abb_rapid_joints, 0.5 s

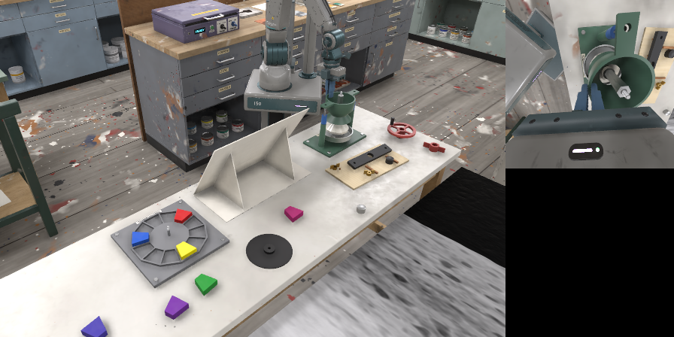R joints -15 4 36 137 -5 36 -86, 271 247 200, 4 4 -100, 64 77 6, 6. Torso joints 541. Base. Camera 1891 158 952, -81 -12 -58, -14 99 0
MoveAbsJ [-14.7,4.1,36.3,137.2,-4.9,36.2,-85.5], vmax, fine, tool0;
g_MoveTo 5.6;
Set_torso [541.4];
Set_base [0.0,0.0,0.0];

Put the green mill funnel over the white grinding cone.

MoveAbsJ [-15.0,4.7,36.2,137.9,-5.9,34.5,-84.5], vmax, fine, tool0;
g_MoveTo 0.0;
